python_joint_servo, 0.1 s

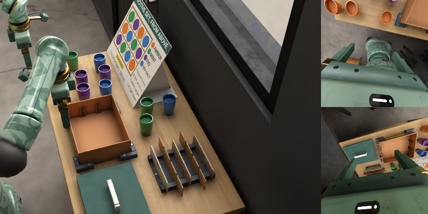R joints 156 48 -97 105 -106 138 -172, 459 -234 325, 0 0 -100, 0 100 0, 110. L joints 150 43 -94 128 164 -111 120, 384 152 239, 0 0 -100, 0 -100 0, 110. Torso joints 132. Base. Camera 434 -1175 1258, 23 66 -71, 95 -31 2
right.servo_j([2.714, 0.845, -1.693, 1.826, -1.849, 2.416, -3.010])
right.gripper.move(0.110)
left.servo_j([2.624, 0.759, -1.637, 2.240, 2.859, -1.935, 2.099])
left.gripper.move(0.110)
torso.move(0.132)
base.move(0.000, 0.000, 0.000)

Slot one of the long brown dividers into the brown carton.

right.servo_j([2.714, 0.844, -1.692, 1.826, -1.848, 2.416, -3.009])
left.servo_j([2.623, 0.760, -1.637, 2.241, 2.859, -1.936, 2.098])
base.move(0.020, -0.023, 0.034)
